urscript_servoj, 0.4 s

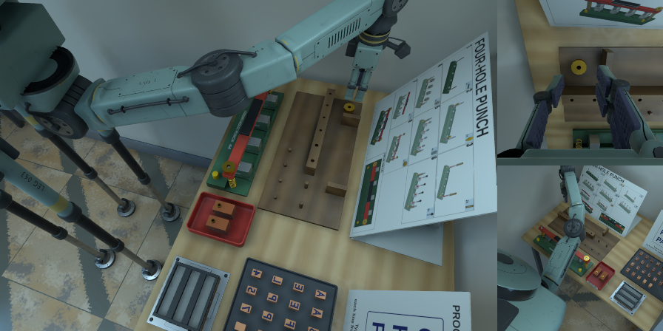R joints 2 103 -92 45 -80 98 52, 859 245 102, 0 0 -100, -14 -99 0, 44. Torso joints 593. Base. Camera 729 -376 687, -15 50 -85, 98 18 -7
servoj([0.0280, 1.7952, -1.5974, 0.7810, -1.3947, 1.7131, 0.9058])
rq_move(161)
set_torso([0.593])
set_base([0.000, 0.000, 0.0000])

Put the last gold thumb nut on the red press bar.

servoj([0.0510, 1.7453, -1.6153, 0.8414, -1.4131, 1.6551, 0.9372])
set_base([0.000, 0.000, -0.0001])
